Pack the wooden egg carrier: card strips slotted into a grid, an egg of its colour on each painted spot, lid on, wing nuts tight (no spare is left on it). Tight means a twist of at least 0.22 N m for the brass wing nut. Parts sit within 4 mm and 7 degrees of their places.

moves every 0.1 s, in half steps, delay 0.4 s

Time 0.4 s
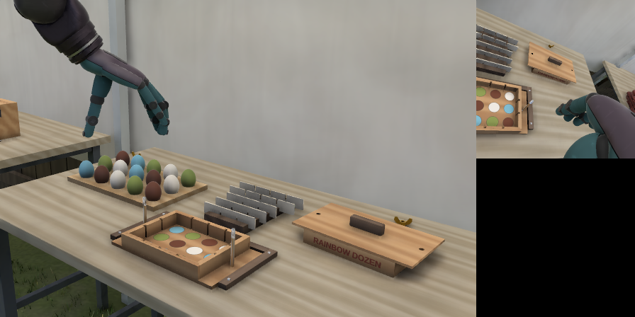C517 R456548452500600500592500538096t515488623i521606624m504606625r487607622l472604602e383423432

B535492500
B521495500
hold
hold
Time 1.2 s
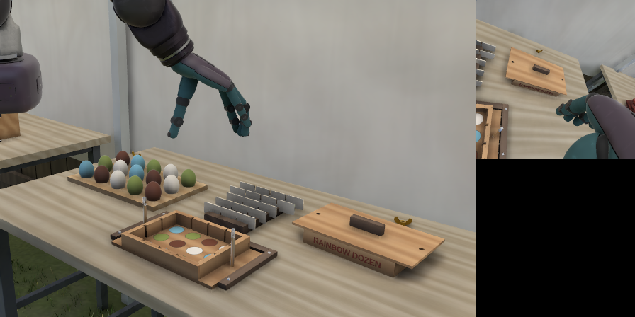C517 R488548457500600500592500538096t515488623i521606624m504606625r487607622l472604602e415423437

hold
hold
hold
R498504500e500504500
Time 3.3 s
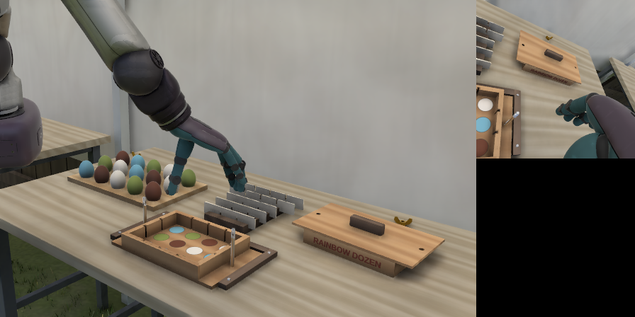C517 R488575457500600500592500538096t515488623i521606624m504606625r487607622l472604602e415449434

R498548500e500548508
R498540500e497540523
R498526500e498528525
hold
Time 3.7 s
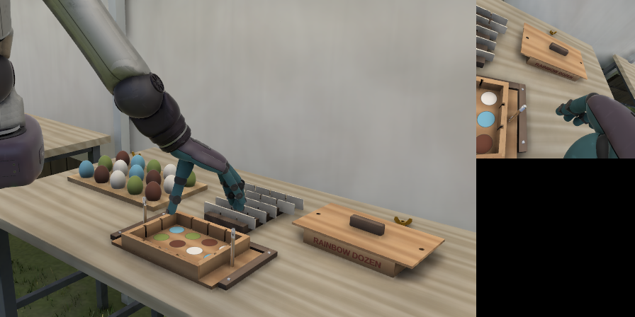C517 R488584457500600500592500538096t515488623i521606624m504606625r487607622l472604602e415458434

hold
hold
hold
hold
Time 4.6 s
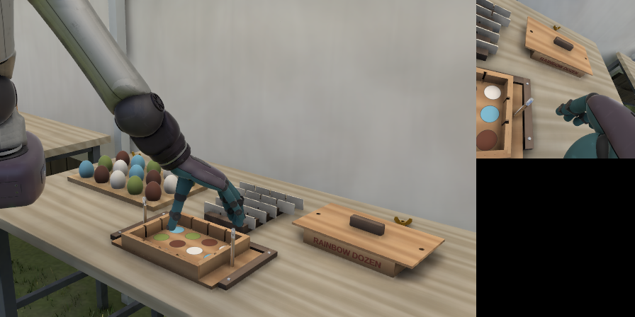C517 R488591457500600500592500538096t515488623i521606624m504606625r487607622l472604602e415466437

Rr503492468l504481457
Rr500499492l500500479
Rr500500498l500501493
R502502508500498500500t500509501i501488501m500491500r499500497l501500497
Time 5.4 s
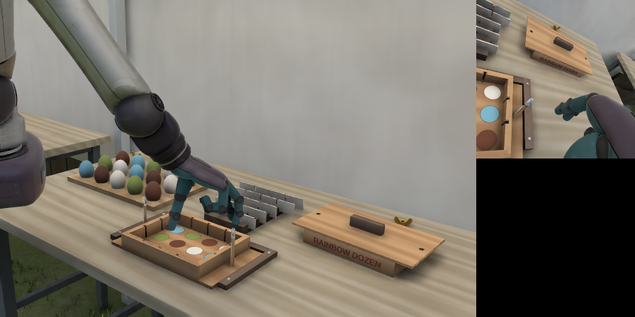C517 R488591457500600500592500538096t515488623i523606624m506606625r490539569l478539562e415466437

R549524641500478500500t500512500i500488500m501488500
R552524646500478500500t500512500i500488500m501488500
R550524649500478498500t500511500i500488500m500488500e594548536
R546522639500480498500t500510500i500488500m500488500e586540554
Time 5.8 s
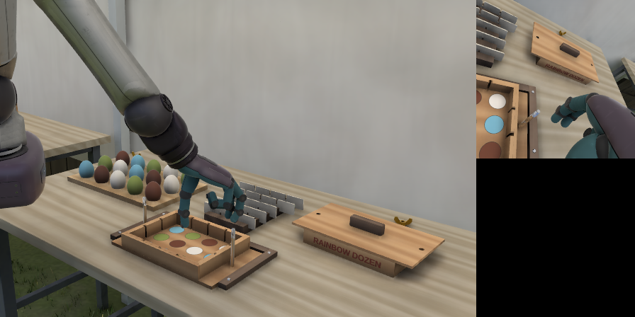C517 R490592465500600500591500542073t515502624i524589625m506592625r490540566l479539559e419468436

R539518616502482498500t500509500i500489500m500488500e568528564
R532512593502486500500t500510500i500495500m500490500e550512577
R526510578502488500500t500509500i500496500m500494500e535504592
R528512580500488500500t500504500m500497500e527494629
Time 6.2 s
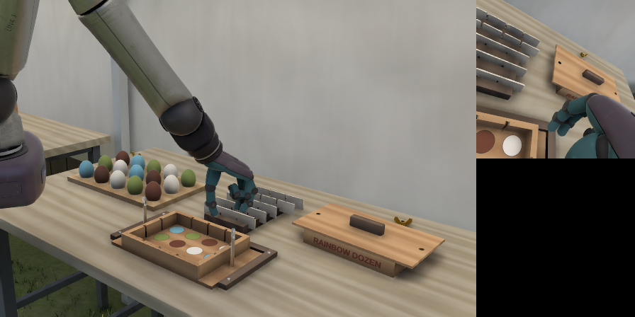C517 R498596486499600500585501552047t515515624i524575625m507579625r490540566l479539559e434476440

R535516601500484498500m500498499e527500662
R543518624500480498500t500501500m500499500e528516674
R549520641500478498500e526534666
R550522647500476500500
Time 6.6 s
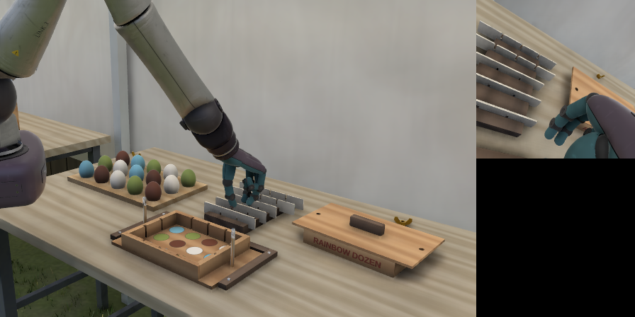C517 R505600507499600500579500561020t515529625i524563626m506564626r490540566l479539559e444479453

R548524645500476500500
R543526634500478500500
R534530605500482498500
R522528571500488498500
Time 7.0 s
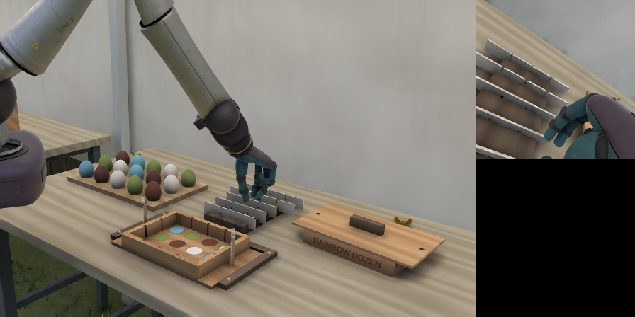C517 R511603523500600500574500568017t515530625i524562626m506562625r490540566l479539559e449481480

R510520537
R503508514
R500502502502498500500
hold
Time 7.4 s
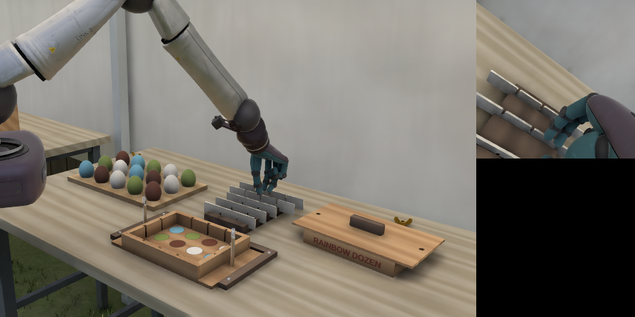C517 R520608549499600500563501578016t515531625i524562626m506562626r490540566l479539559e451491502

hold
R499510496
R499520496t500505500i500494500m500494500
R501528496
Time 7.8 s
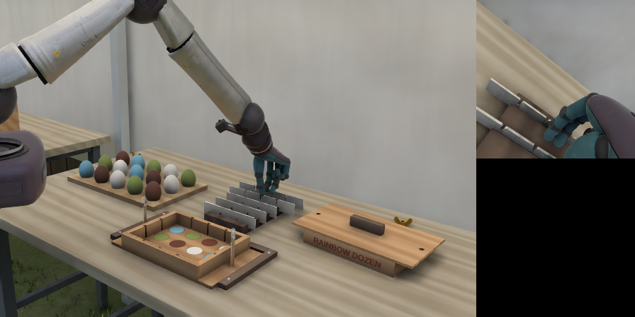C517 R522611554500600499560501580016t515531625i524562626m506562626r490540566l479539559e453495505

R502528498t500505500i500494500m500494500
R500520498t500505500i500494500m500494500
Rt500505500i500494500m500494500
Rt500505500
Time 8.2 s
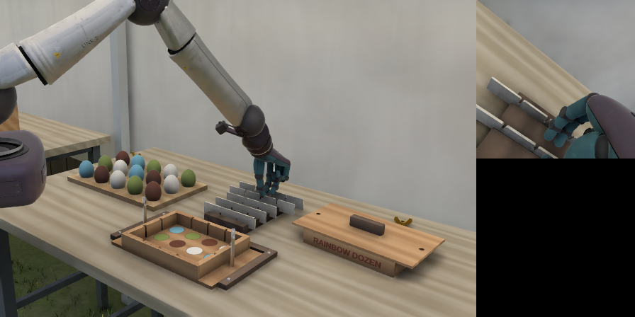C517 R522613554500600500560500580014t515532625i524561626m506561626r490540566l479539559e454496504

Rt500504499i499497499m500498499
R498500498t501510496i498496497m499497497r500501498l500500498
Rt501515494i498494497m499494496r500500497
Ri498493497l501500497
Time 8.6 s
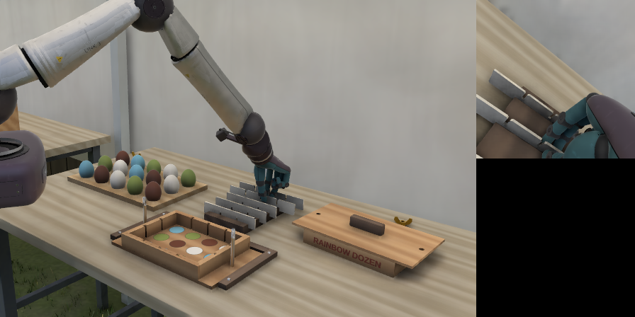C517 R522616554500600500560500580002t515537625i524554626m506554626r490540566l479539559e456499503

Rt501514495m500493497r500500497
R498496498i498492497r500500497l501501497
R497496497
Rr500500497l500500498
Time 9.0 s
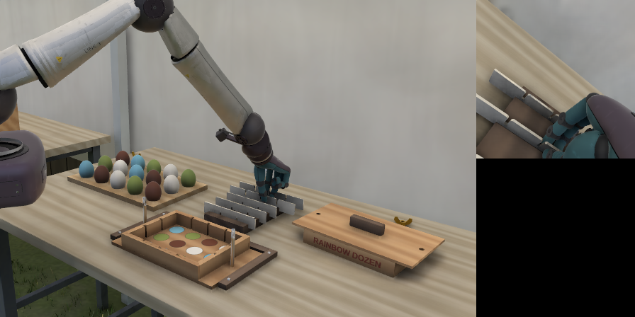C517 R522616554500600500560500580000t515539625i524553626m506553625r490540565l479539558e456499503

Rl500500498
hold
Rr500501498l500501498
hold
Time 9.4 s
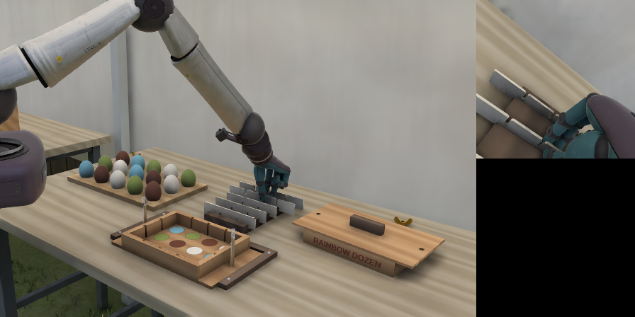C517 R522616554500600500560500580000t515539624i524552626m507552625r490540561l479540555e456499503

R498490498
R498474498t502514495r500501499l500501499
R495456495
R491444486500500498500
R475444463r500501499e473448480
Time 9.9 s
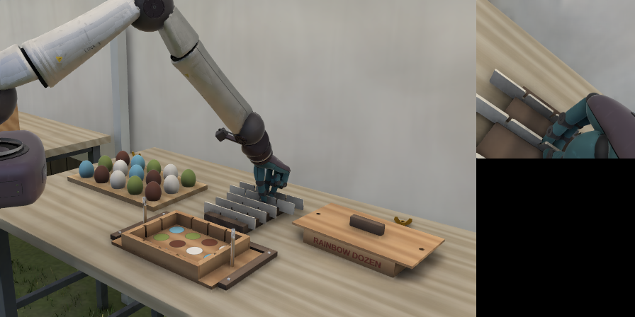C517 R522616554500600500560500580000t515539624i524552626m507552625r490540558l478541552e456498503

R453454431500500498500e476438440
R435468402502500498500e485438399
R420482383r499501499
R415490378502500498500
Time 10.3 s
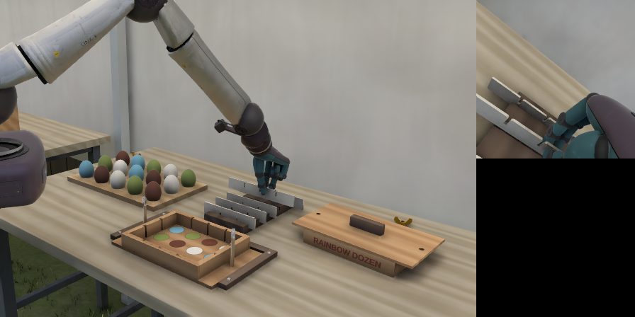C517 R521609553500600500560500580000t515539624i524552626m507552625r490541557l478541551e453494503

R415496378500498498500e489476326
R413496378500498498500e473476363
R412498376500498498500e457464420
R413498378499498496500
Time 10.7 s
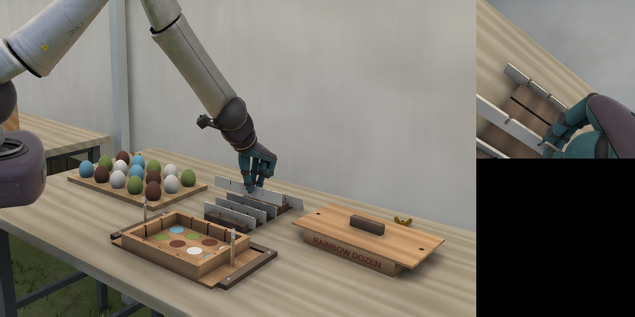C517 R510604537502600501560498580000t515539624i524552626m507552625r490542556l478541551e450484488

R414502382
R425508394499500496500
R442516417
R461518447
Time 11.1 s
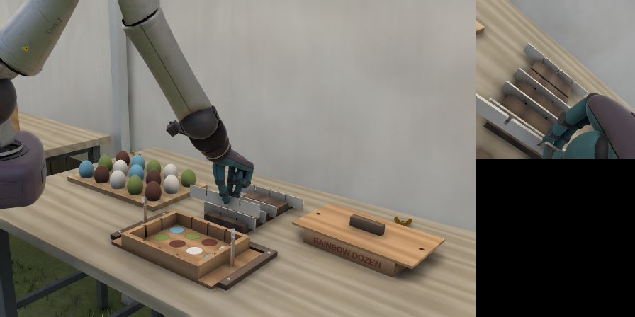C517 R496604516503600501560498580000t515539624i524552626m507552625r490542556l478541551e446478463

R480514474
R491506490500500500500
R497502497
hold
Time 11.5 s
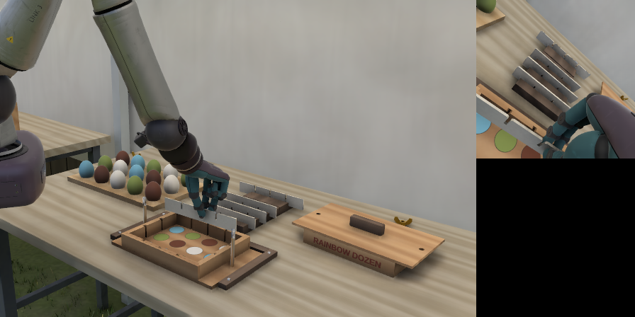C517 R484605499505600500560496580000t515539624i524552625m507552625r490542556l478541551e439473459

hold
R496506499503500497500
R495514497505500495500
R495518497i499493498m498493496r500501500e519516510
R498518498e519512518
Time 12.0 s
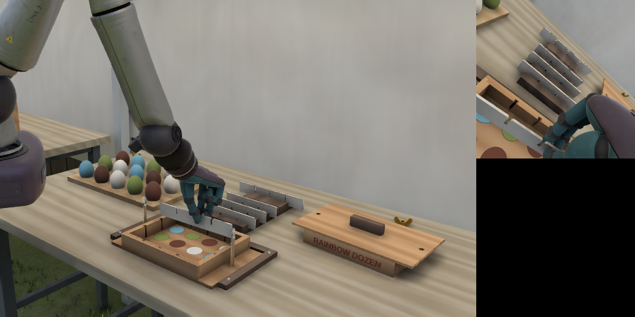C517 R483606497505600500560496580000t515539624i524552625m507552625r490542556l478541551e440473459

R496514501e516508523
R495512503e514508524
R496512501502500502500e515510519
R498516498503500503500e518514514
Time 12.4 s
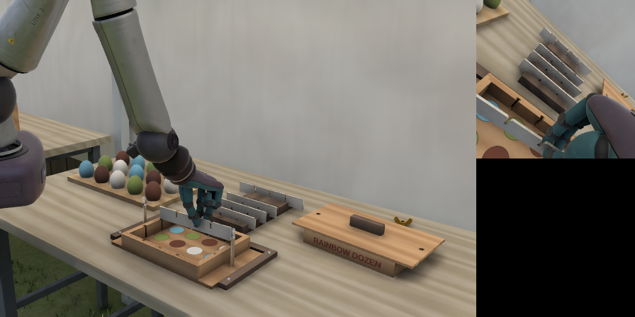C517 R483609497507600503560494580000t515539624i524552626m506552625r490543556l478541551e441475459

R500520498505500503500e522520505
R502526498503500503500
R500530498503500503500
R500530498
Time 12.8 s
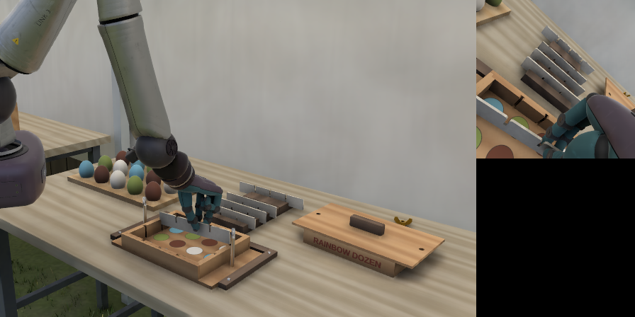C517 R482611497507600503560493580000t515539624i525552626m505552625r490543556l478541551e444476462

R500522498
hold
hold
hold
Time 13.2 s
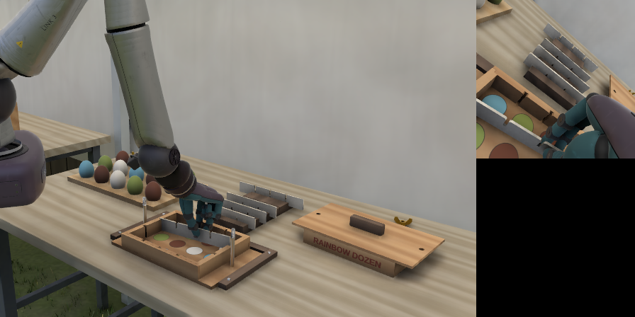C517 R482616497505600505560493580000t515539624i525552626m505552625r490543556l478541551e448480463

Rt500507498i499496499m500497499
R498496500t500499500i500499500m500499500
Rt500498500i500502500m500502500
R498492500t500496500i500505500m500504500
R498476500t500493500i499509499m500509500r500499502l500499501
R503456503t500493500i499511499r500500504l501497503
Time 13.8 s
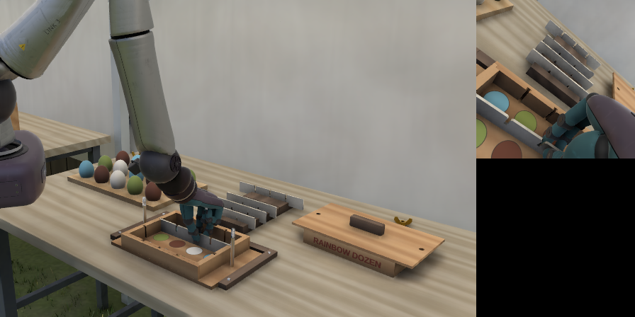C517 R483618497505600505560493580000t515539624i525552626m505553625r490543556l478541551e450482463

R518448527t500497500i499506500m501505500r500499504l501498505
R537452555498500500500r500497504
R561468589498500502500r500498504
R577482612497500503500r500499504l500500502e518514541
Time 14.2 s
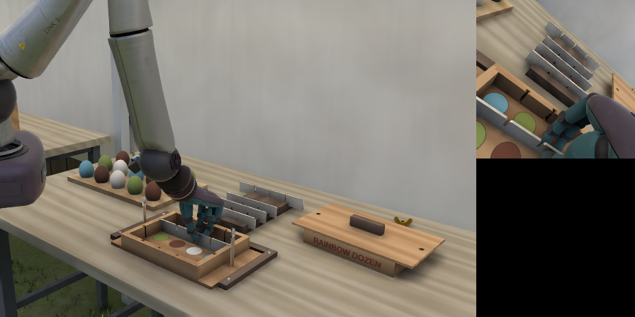C517 R483616497505600505560493580008t515534625i525557626m505557626r490543556l478541551e449481463

R586492624r500500504e532530540
R589496629498500502500r500500502l500500502e538540543
R589496629498500500500r500500502
R591496629498502500500l501500502
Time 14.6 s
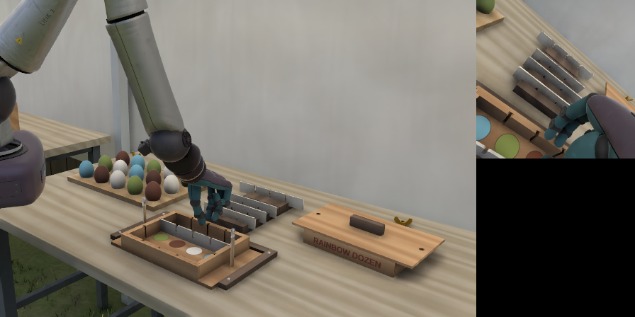C517 R488609505504600505560494580016t515531625i524563626m506562626r490540562l479539556e445476467

R591496631498502500500
R591496631497502503500
R589496629
R583498623
